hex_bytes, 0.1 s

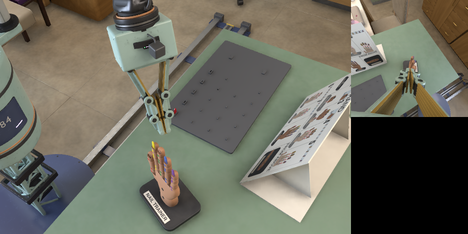R -62 673 527, 14 93 -33, -93 0 -37, 1. Base. Camera 968, -4 78 63, 100 5 0

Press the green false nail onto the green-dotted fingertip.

87385882E8467FF73DFFF800800800
